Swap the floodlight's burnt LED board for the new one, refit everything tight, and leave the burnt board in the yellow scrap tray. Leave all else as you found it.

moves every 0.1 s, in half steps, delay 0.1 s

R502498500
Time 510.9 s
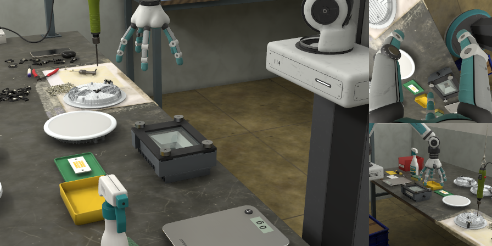C523 R479625666500600500546500411158t500410647i585472647m553573647r447573647l415472647e556501641

R504502493500526500500t500504500i496501500m498497500r502497500l504501500
R510508483500568500500t500507500i493502500m496494500r504494500l507502500
R515510476500592500500t500510500i491503500m494492500r506492500l509503500
R514510474500598500500t500510500i491503500m494492500r506492500l509503500
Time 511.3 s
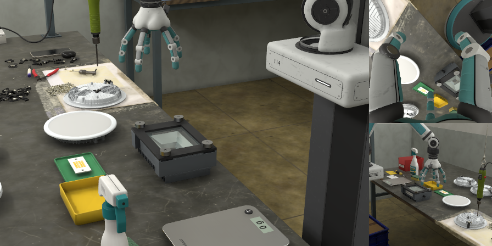C523 R479626664500600500524500403156t500414647i581473647m551569647r449569647l419473647e556501640

R514510474500600500500t500509500i490503500m494492500r506492500l510503500
R514510474500600500500t500506500i490504500m494491500r506492500l510504500
R516512473500600500500t500505500i490504500m494491500r506491500l510504500
R514512474500598500500t500505500i490503500m494491500r506491500l510504500
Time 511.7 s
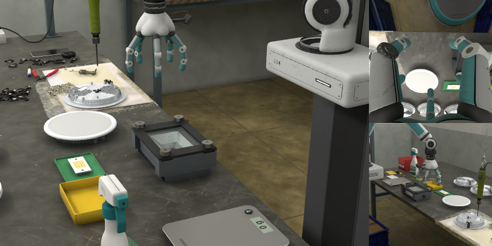C523 R483629658500600500443500418128t500427647i568478647m542558647r458558647l432478647e557500639

R513510476500596500500t500506500i490503500m494491500r506491500l510503500
R513510476500594500500t500507500i489503500m493491500r507491500l511503500
R515510476500594500500t500508500i489503500m493491500r507491500l511503500
R515510476500594502500t500509500i489504500m493491500r507491500l511503500
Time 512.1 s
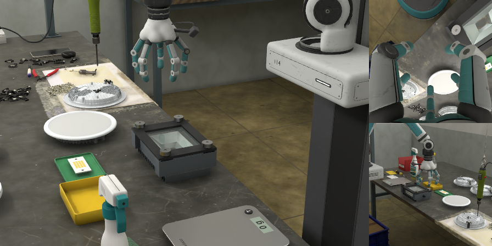C523 R485632652500600500403501477106t500434647i556482647m534547647r465547647l444482647e558500637

R515510476499596502500t500509500i489504500m493491500r507491500l511504500
R513510476498596500500t500509500i489504500m493491500r507491500l511504500
R513510476500596500500t500509500i489504500m493490500r507490500l511504500
R515510476500594500500t500509500i489504500m493490500r507490500l511504500
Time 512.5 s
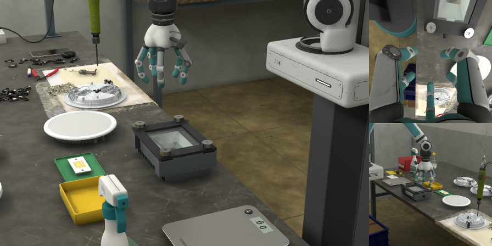C523 R488634647500600500412500548081t500445647i543486647m526536647r474537647l457486647e559499635

R515510476498594500500t500510500i489504500m493490500r507490500l511504500
R513512476498596500500t500511499i489503499m493490499r507490499l511504499
R513510476500596500500t500511499m496495499r504495499
R512510474500596500500t500511500i494502500m496495500r504495500l506501500
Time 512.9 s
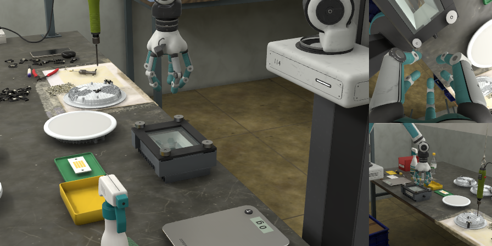C523 R491637642500600500457500590057t500456647i532490647m519526647r481526647l469490647e559499634

R514510474500596500500t500511500i495501500m497496500r503496500l505501500
R515510476500594500500t500511500i496501500
R513510476500594500500t500502499i495502498m497496498r503496498l505502498
R513512476498596500500t500501500i499501500m500499500r500499500l501500500
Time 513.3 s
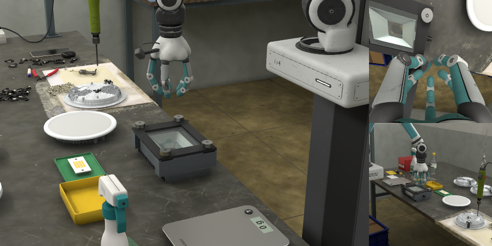C523 R494639636500600500536499593037t500472647i524492647m515521647r485521647l475492647e559499632

R515512476498596500500t500502500
R513510478500592500500t500503499i498501499m499498499r501498499l502501499
R511508479500586500500t500500501i501500500m500501500r500501500l499500500
R509506486500560500500t500502500r500501500
